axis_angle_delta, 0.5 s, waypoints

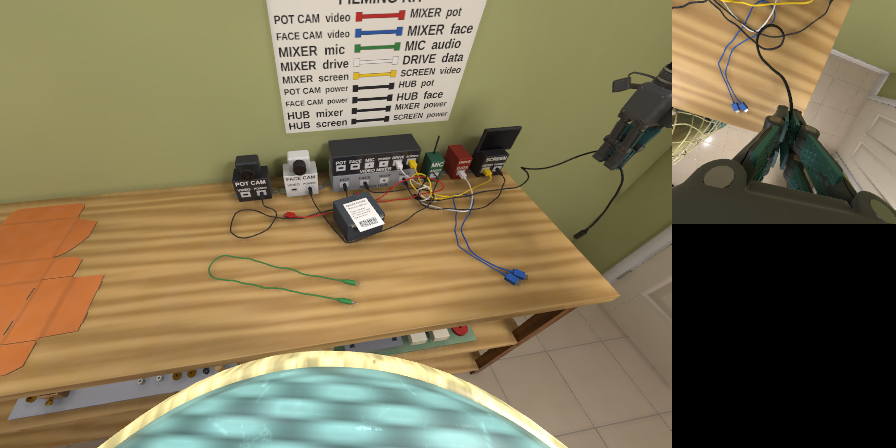R 658 -565 294, 1 0 -100, 25 -97 0, 3. Base. Head 3 48. Camera 129 3 635, 67 3 -75, 5 -100 0

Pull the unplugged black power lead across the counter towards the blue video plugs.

position: -8.7 -6.5 -3.0; rotation: 0.00 0.01 1.00 26.7; gripper: 0.0
base: 0.0 0.0 0.0
